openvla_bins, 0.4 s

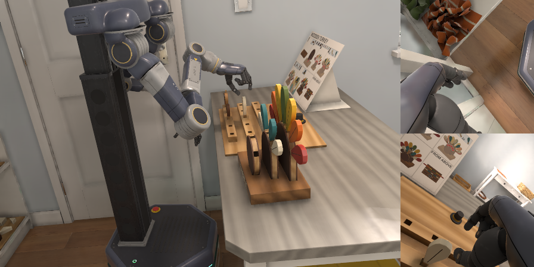R 167 -169 1356, 43 83 36, 90 -39 -17, 19, tips 15 23 124, 15 71 125, 6 43 74, -10 40 66, -22 39 60. L -74 33 1835, -32 85 43, -94 -35 -2, 96, tips 15 12 123, 21 -106 124, 4 -106 125, -13 -107 122, -28 -104 102. Base. Camera 1310, -11 -91 -40

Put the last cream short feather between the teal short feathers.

128 132 141 129 129 128 50 128 128 128 128 128 128 128 128 128 128 128 128 128 128 128 128 128 128 128 128 128 255 128 128 128 128 128 128 128 128 128 128 128 128 128 128 128 128 128 128
